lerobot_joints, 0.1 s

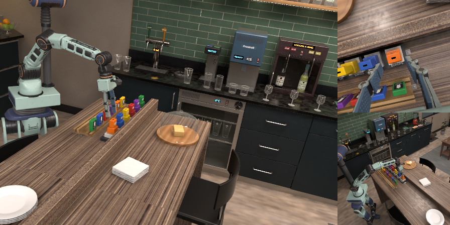R joints -4 43 34 63 -22 69 -4, 633 263 165, 15 12 -98, 62 -78 0, 60. Torso joints 451. Base. Camera 2030 -442 842, -73 57 -39, 57 81 12
{"j1.pos": -4.4, "j2.pos": 42.9, "j3.pos": 34.1, "j4.pos": 63.2, "j5.pos": -22.1, "j6.pos": 68.7, "j7.pos": -3.9, "grip.pos": 43, "t1.pos": 450.7, "forward.pos": 0.0, "left.pos": 0.0, "turn_left.pos": 0.0}

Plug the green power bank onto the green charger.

{"j1.pos": 0.6, "j2.pos": 35.4, "j3.pos": 35.7, "j4.pos": 74.7, "j5.pos": -19.7, "j6.pos": 62.8, "j7.pos": -3.9, "grip.pos": 45, "t1.pos": 450.6, "forward.pos": 0.0, "left.pos": 0.1, "turn_left.pos": 0.0}
